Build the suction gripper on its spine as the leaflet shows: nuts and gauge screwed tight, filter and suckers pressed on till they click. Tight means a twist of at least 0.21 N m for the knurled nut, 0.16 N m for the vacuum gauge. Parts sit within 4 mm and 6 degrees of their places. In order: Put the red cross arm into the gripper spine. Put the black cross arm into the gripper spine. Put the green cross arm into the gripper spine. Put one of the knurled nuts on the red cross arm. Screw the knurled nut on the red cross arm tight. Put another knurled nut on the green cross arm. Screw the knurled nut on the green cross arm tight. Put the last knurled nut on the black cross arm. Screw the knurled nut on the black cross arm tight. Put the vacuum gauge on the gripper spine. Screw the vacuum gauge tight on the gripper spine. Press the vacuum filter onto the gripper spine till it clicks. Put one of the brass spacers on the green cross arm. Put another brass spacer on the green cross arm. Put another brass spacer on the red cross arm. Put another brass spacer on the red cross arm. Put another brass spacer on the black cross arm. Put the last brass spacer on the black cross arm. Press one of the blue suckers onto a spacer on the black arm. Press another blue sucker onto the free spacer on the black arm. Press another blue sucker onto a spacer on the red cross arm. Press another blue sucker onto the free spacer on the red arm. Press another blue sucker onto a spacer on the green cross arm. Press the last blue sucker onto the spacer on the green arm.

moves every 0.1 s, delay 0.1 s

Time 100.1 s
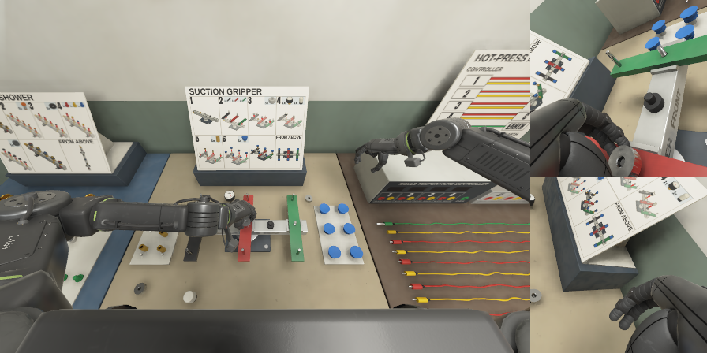C552 R584611348500600500436500577040t513513605i520565606m505565605r491534555l482533550e627560262 L487636310500600500429500430024t512478604i520442605m505442604r491466553l482467548e395580288 E500552

L500499501500565499500m500507498r500500498l500500498e513444529
L499498502501560499500t502487496r500500498l500500498
L499498502501559499500i500506499r500500498l500500498
L500498501500563499500t501487497m500506499r500500498
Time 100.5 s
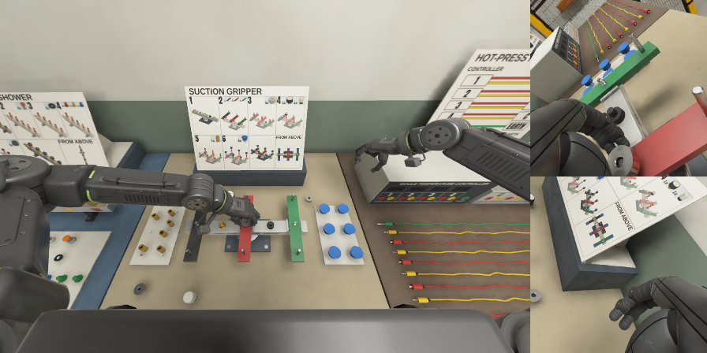C552 R584611348500600499436500577040t513513605i520565606m505565605r491534555l482533550e627560262 L486636309499600500400499498023t512477604i520442605m505442604r491466551l482467546e397563295 E500552

L501498500499568499500t499489497r500499498l500499498
L501498499499570499500t498490497m500505498r500499498e542512527
L501498499499557499500t497491497m500505498
L500498498499535500500t497492498i499506499r500499499l500499499
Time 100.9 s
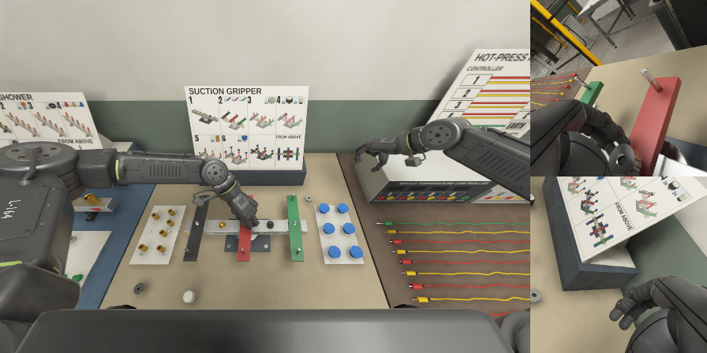C552 R584610348500600500436500577040t513513605i520565606m505565605r491534555l482533550e627560262 L486636310500600501425499566023t514477604i521441605m505442605r492466549l482466544e407564302 E500552

L500498498m501504499
Lr500499499
Lr500499499
Lt498492498i499505499
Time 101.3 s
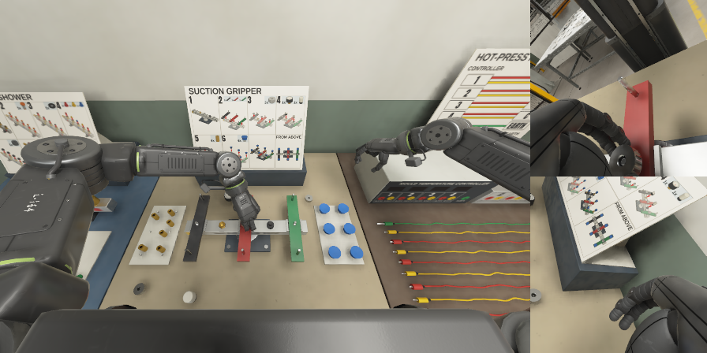C552 R584610348500600500436500577040t513513605i520565606m505565605r491534555l482533550e627560262 L487636310501600500448500585024t513478604i521442605m505442605r492465548l482465543e413565306 E500552

Li499504499m500503499
Lt498493498
Lt498494499
Lr500500501l500500501
L500498499i499503499
hold
Lm500502499
Lt498494498r500500501
hold
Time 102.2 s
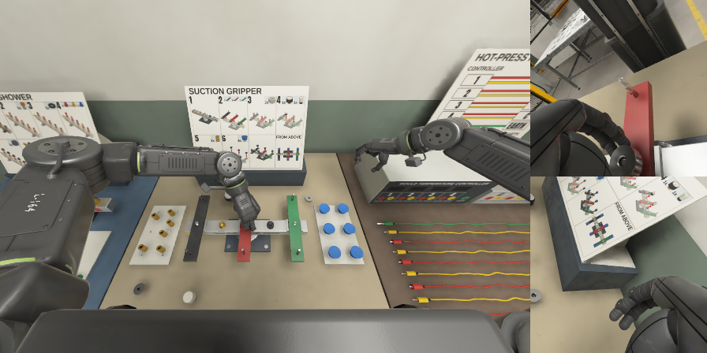C552 R584610348500600500436500577040t513513605i520565606m505565605r491534555l482533550e627560262 L487636310500600500448500585024t512478605i520441605m506442605r492464548l481465544e413565306 E500552

L500499499500495500500t499496499i500502500
L500499499500476500500t500499500i500501500m500501500r500500499
L499499499500454500500t500501500i500499500m500499500e469493482
L499499499500439500500t500501500i500499500m500498500
L498499499501433499500t501502500i500498500m500497500
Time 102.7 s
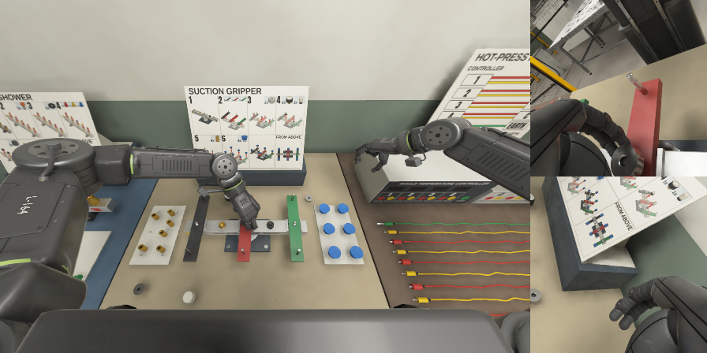C552 R584611348500600499436500577040t513513605i520565606m505565605r491534555l482533550e627560262 L487636310500600501431499572026t511480605i521441605m506441605r492464548l481465544e409565303 E500552

L498499498500435499500t501502500i500497500m500497500e472486480
L500499496500438498500t501502500m500499500e472510475
L501499496499439497500e475532471
L501499497500436498500t501498500i499502500m500500501r500502506l501502505e481550470
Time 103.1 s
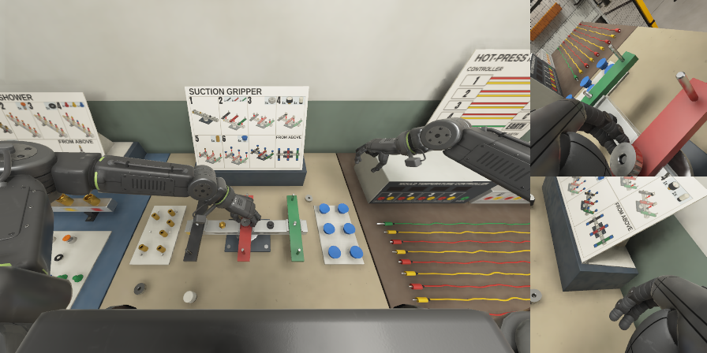C552 R584611348500600500436500577040t513513605i520565606m505565605r491534555l482533550e627560262 L486636310498600500400498506031t512482605i521438605m506438605r492464548l481465544e399561296 E500552

L500498500501432498500t500496500i499506500m500504501r500502508l501502506
L499498502502430499500
L500497502503444498500t500496499i500502499m500502499
Lt501491498i500503499m499503498r500499499l500500499
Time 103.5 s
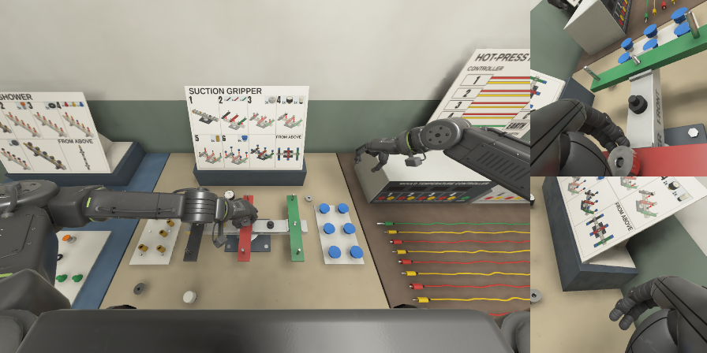C552 R584610348500600500436500577040t513513605i520565606m505565605r491534555l482533550e627560262 L487636310499600498422498437026t512479605i520441606m506440606r492467555l482467549e395577288 E500552

L500499500502501499500t502486496i499505498m499505497r500500497l500500498e499497500
L499500499501534501500t503484496i499505499
L499500499500556501500t503484496i499505499m500505499r500500498l501500498
L499500499500566500500t502484496i500506499r500500498l501499498
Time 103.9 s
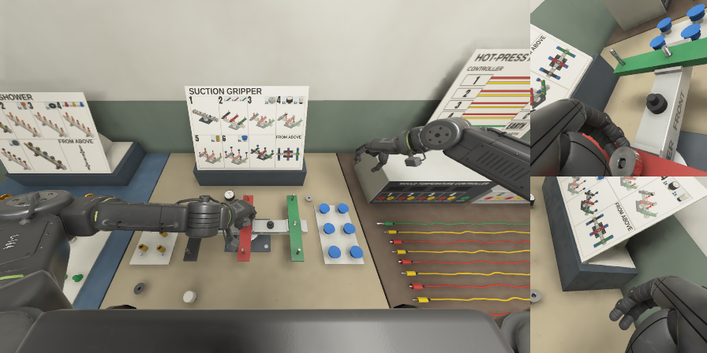C552 R584611348500600500436500577040t513513605i520565606m505565605r491534555l482533550e627560263 L487636310500600500432500426024t512478604i519443605m505442604r492466553l482467548e396580288 E500552

L499499500500567499500t501485496m500506499r500500498
L499499502501564499500t501486496i499507498r500500498l500500498
L500498503501562499500t502487496r500500498l500500498
L501498502501564499500t501488497r500500498
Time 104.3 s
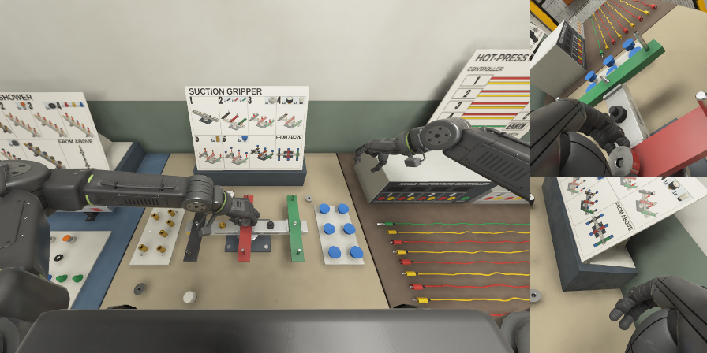C552 R584611348500600499436500577040t513513605i520565606m505565605r491534555l482533550e627560262 L486636309499600500400499493023t512477604i520442605m505441605r492466551l483466546e396565293 E500552

L501498500500567499500
L501498500499569499500t497488497m501505499r500499498l500499499e541511527
L501498499498550499500t498493498i500504499m500503499r500500499l500500499
L501498499499509499500t500499500i500501500m500501500r500500501l500500501
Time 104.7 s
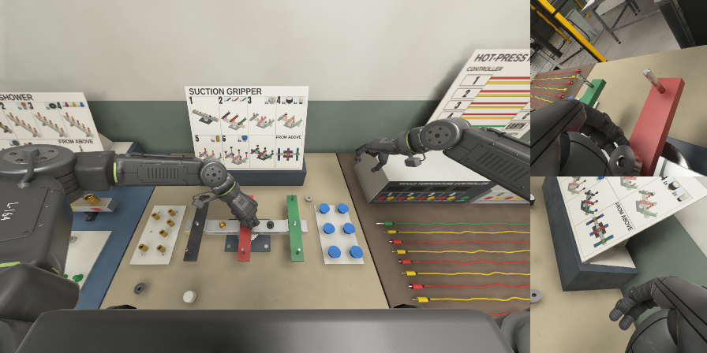C552 R584611348500600500436500577040t513513605i520565606m505565605r491534555l482533550e627560262 L486636310500600502422499563023t515477604i519442605m505442605r492466549l482466544e406565301 E500552

L500499499500468500500t500501500i500499500m499499500l500501501e481495488
L499499499500442501500t500501500i500498500m500498500
L498500499500434500500t500501500i500497500m500497500
L499499497499435499500m500498500e472495478
